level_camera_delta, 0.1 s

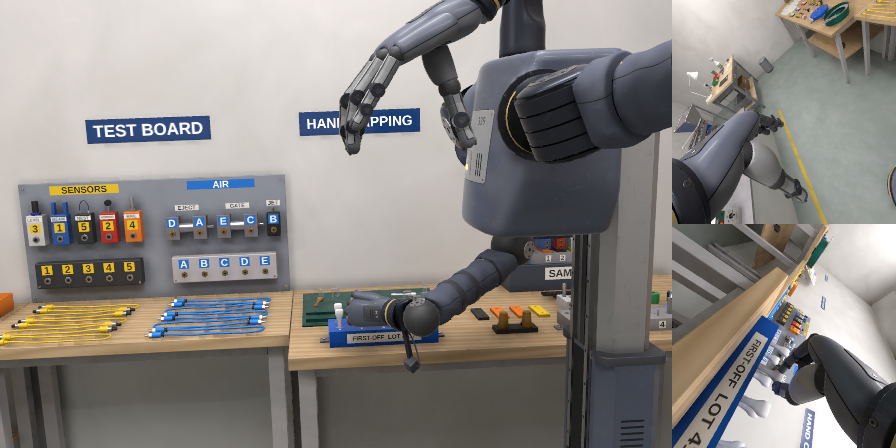R 42 427 1341, -5 11 99, -100 0 -5, 6, tips 15 31 125, 16 59 126, 6 45 63, -10 43 56, -22 42 51. L 75 20 624, 0 100 0, 100 0 4, 96, tips 15 12 123, 21 -106 124, 4 -106 125, -13 -107 122, -28 -104 102. Base. Camera 505, -1 17 99, 100 4 0

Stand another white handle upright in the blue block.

R500505500500500500494t502513497i502488496m500500500r500500500l500500500 L500500500
